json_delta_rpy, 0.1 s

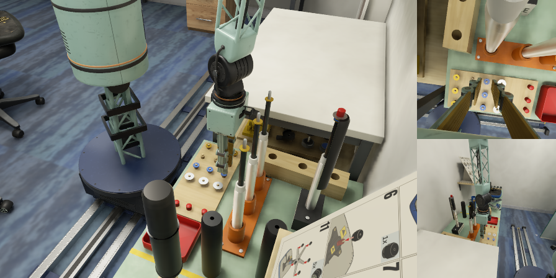R 180 -583 75, 0 1 -100, -78 -63 0, 32. Base. Camera -213 -1197 799, 36 67 -65, 88 -48 0

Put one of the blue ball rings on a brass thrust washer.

{"arm": {"position": {"x": 0.4, "y": -0.7, "z": -1.6}}}
